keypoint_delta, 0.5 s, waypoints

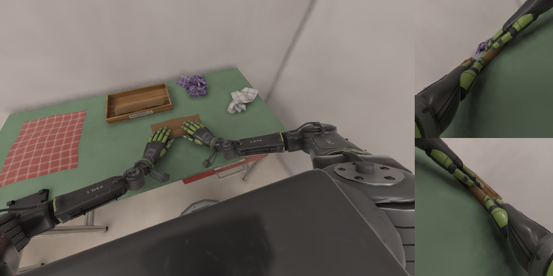R -62 615 368, -35 88 32, -65 -48 59, 29, tips 55 104 74, 27 143 98, 4 153 102, -17 144 97, -40 123 85. L -207 615 316, 9 88 47, -18 48 -86, 30, tips 55 -104 75, 27 -143 97, 5 -153 102, -18 -145 98, -40 -123 85. Base. Head -18 58. Camera 1433, 0 85 53, 100 0 0

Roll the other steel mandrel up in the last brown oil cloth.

R496504513500499501505504496t500500500i500495505m500500500r500500500l500499501 L496505513499499499498504492t500500500i500507507m500501501r500500500 B500500500 E501500
